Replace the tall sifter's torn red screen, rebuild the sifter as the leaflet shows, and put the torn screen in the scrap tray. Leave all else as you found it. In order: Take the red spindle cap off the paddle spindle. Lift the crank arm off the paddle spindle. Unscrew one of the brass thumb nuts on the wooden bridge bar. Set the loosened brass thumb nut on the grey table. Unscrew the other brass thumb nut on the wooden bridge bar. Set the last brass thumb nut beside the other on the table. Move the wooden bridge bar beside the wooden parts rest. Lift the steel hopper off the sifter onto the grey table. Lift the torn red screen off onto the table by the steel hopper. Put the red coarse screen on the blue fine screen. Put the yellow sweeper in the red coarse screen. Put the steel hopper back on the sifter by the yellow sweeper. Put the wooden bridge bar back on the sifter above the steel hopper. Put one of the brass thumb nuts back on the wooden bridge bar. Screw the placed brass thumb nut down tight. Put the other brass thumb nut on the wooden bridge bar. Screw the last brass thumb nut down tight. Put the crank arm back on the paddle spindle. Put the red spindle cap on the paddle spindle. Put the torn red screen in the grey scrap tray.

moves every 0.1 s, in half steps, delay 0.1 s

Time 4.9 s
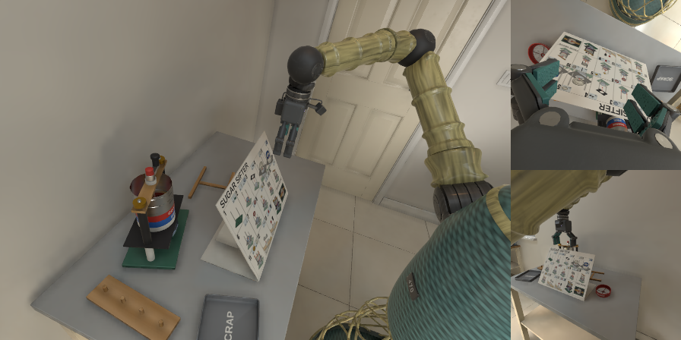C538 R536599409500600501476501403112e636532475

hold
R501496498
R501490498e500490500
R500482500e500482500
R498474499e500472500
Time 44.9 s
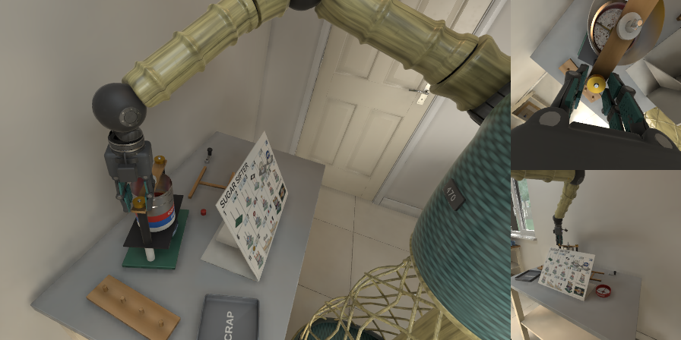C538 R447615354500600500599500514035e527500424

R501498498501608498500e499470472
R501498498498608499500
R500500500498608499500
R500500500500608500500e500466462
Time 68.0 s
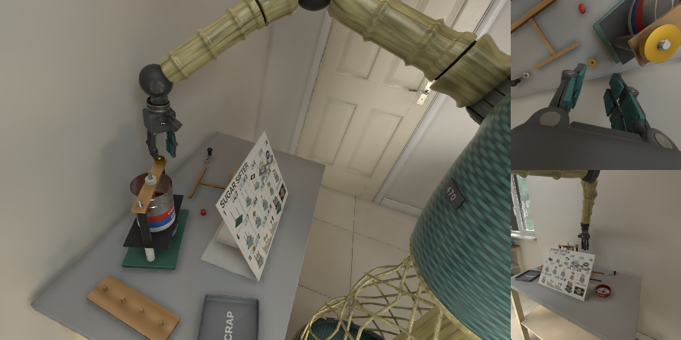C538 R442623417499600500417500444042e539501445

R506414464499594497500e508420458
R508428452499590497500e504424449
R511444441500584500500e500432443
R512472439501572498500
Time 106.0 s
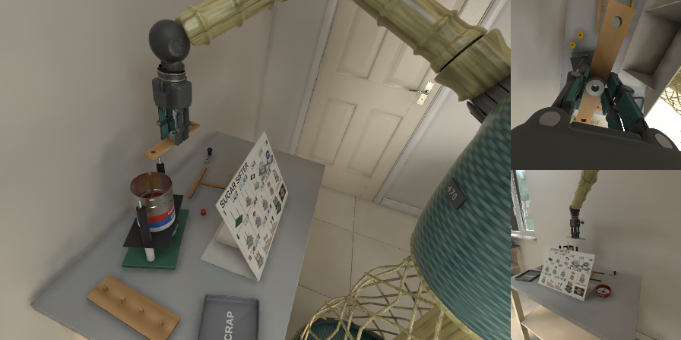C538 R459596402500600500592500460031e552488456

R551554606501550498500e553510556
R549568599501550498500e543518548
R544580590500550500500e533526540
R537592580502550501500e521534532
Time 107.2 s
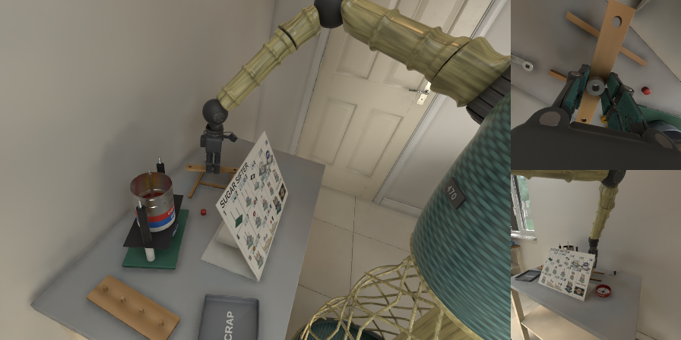C538 R480658445501600500503500400031e560512473

R500568500499522502500
R501544498e484530491
R501528498502504501500e491522495
R501512498
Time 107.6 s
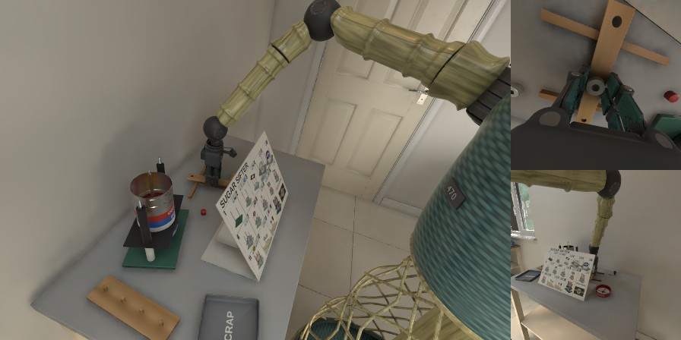C538 R480672446500600500489500401031e555522470

hold
hold
hold
R500500500
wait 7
R500500500500500500517
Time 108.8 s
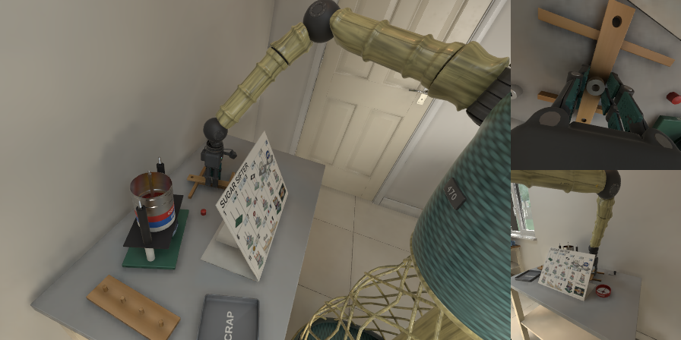C538 R480673445500600500488500401031e554523469

hold
hold
R501498498
hold
hold
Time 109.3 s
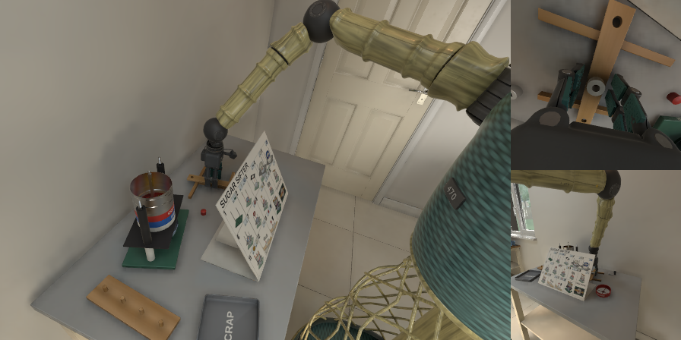C538 R480673446500600500488500401049e554523470

hold
R499490497
R499476497500498500500
R499452497500490500500
R501430496500482500540e525456515
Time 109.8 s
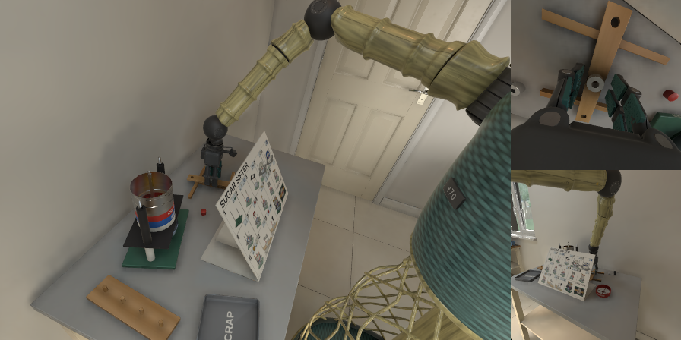C538 R480670445500600500490500400049e555521470

R497402491500468500540e534448520
R492384480500452500540e535438516
R484378467500446500540e529438508
R477380454500444500521e521444501
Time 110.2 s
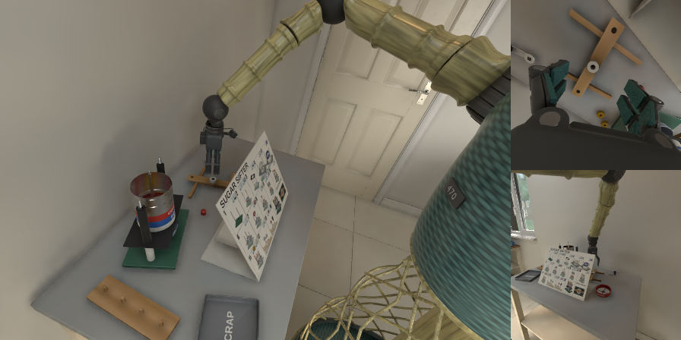C538 R479648443499600500518500402094e561510473

R472386440501442498500e508452490
R466390430501442498500e497456482
R462402418501442498500e482462471
R457412408501442498500e472468463
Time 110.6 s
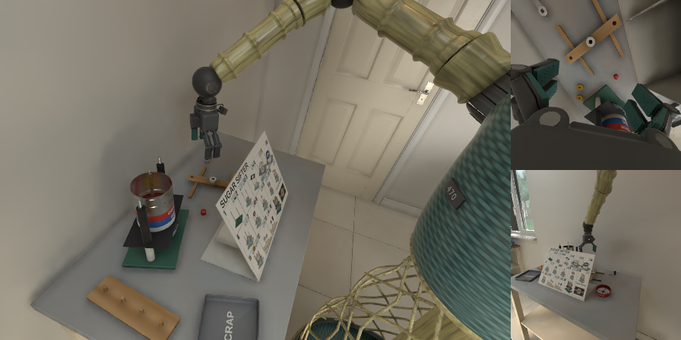C538 R472624430499600500557500418112e564498472

R453426400500444500500e460478455
R449436394500444500500e454486449
R447454387500442500500e444496441
R446470385500444500500e437506435
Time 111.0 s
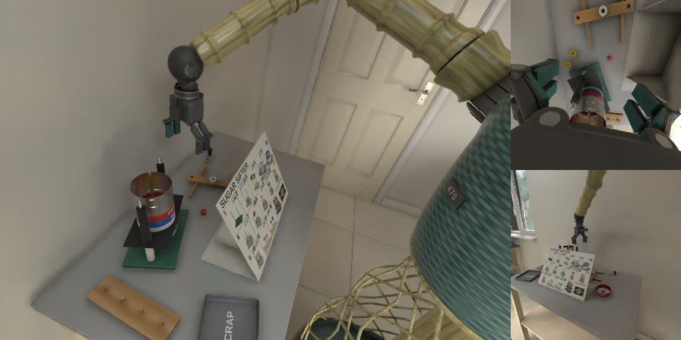C538 R462608408500600500586500450112e556493462

R445490387500446500500e434518432
R449510392500448500500e436530432
R458526410499454502500e446534442
R468534432499464502500e456536454
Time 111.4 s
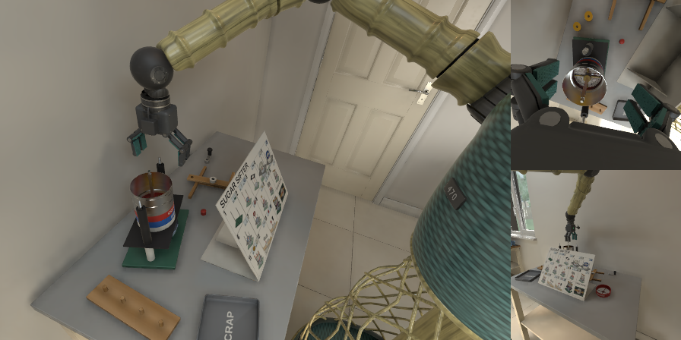C538 R452607387501600500599499484112e542496448

R480532458499476502500
R489522477499486502500
R496510492
R501502498
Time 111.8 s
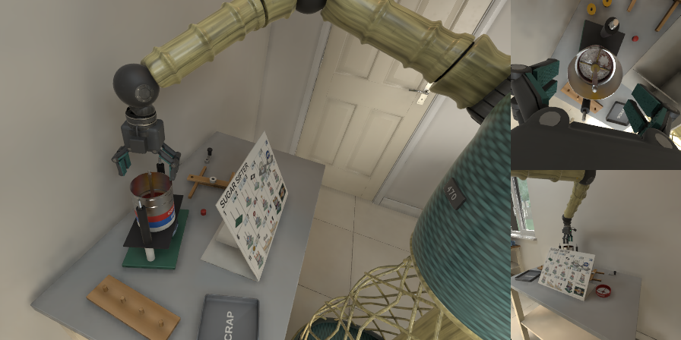C538 R447614376500600500600500505112e535502440

hold
hold
R500514500
R498532499
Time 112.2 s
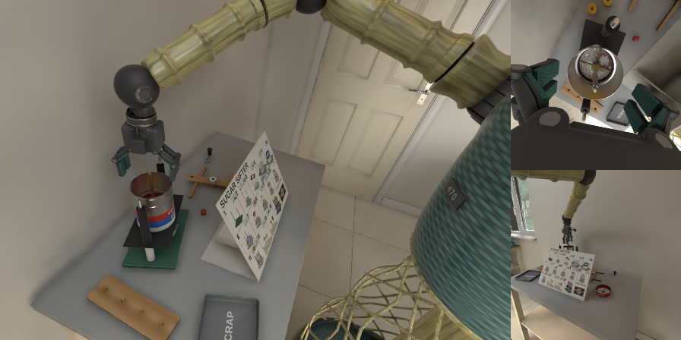C538 R447614376500600500600500504112e535503440

R498552499
R498562499e487540496
R500558500
R500540500
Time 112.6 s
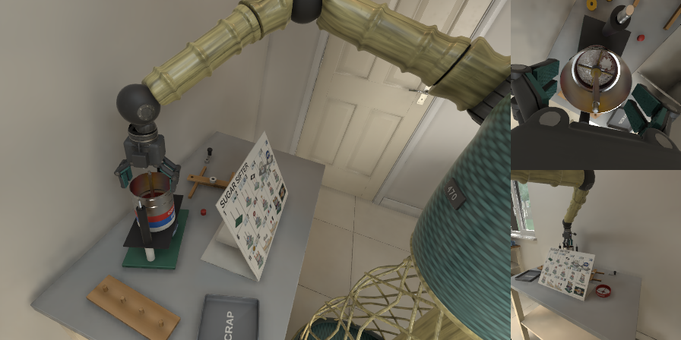C538 R446625376500600500600500504112e532508439

R501518498
hold
R503500499
R502500501500500500488
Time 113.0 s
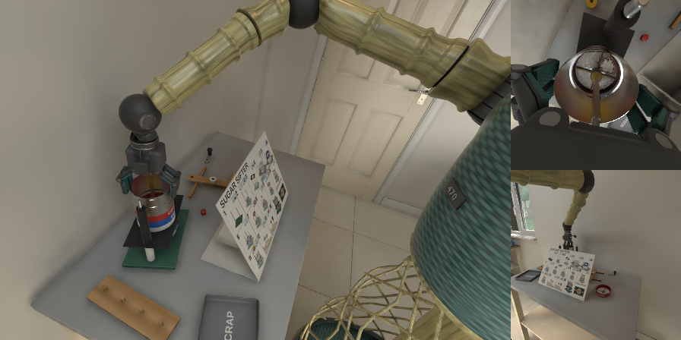C538 R446629376500600500600500504112e531511438

R500500500
hold
hold
hold
hold
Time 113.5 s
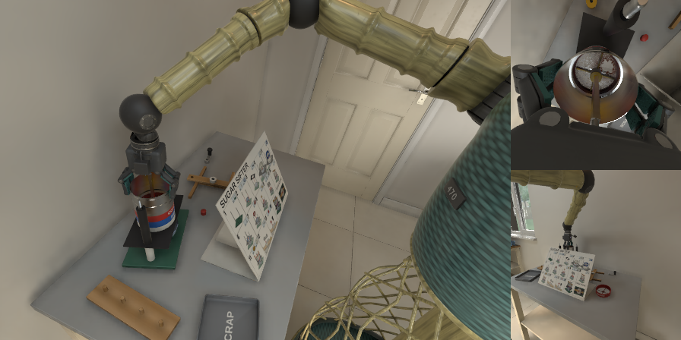C538 R446629376500600500600500504106e531511438

R500490500500500500490
R500474500
R501448498
R501426498e516462509
R500404500e521454513
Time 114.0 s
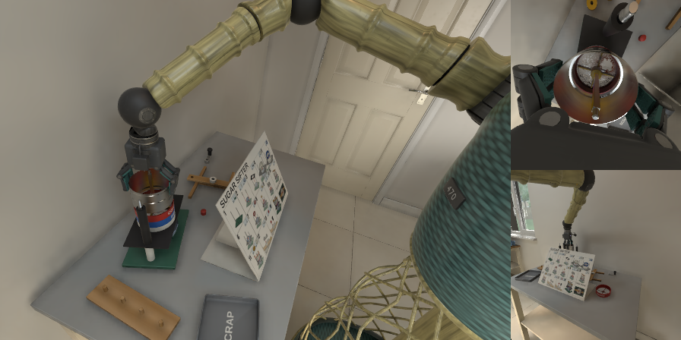C538 R446624376500600500600500504106e532508438

R499390502e523446512
R501398498e521448507
R504416499e518458504
R507436511e520468511
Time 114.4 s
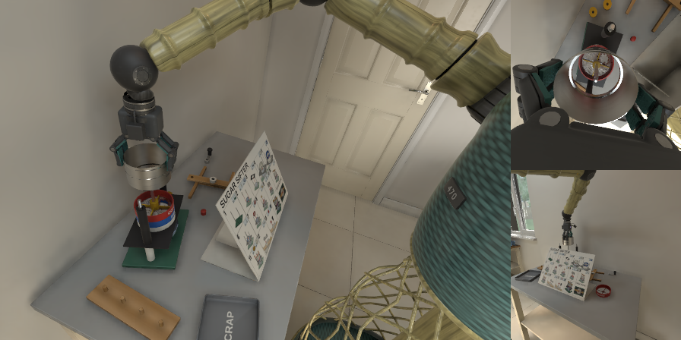C538 R446602376499600500600501504106e537497441

R514454528
R532472557
R547484579e554486566
R558494599e568494582
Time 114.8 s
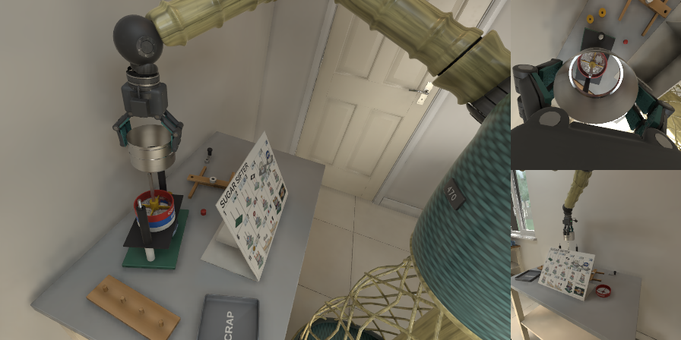C538 R450592382500600500600500504106e543490446

R565504610e575498584
R566512613e578502581
R566518611e578508577
R566522611e580516575
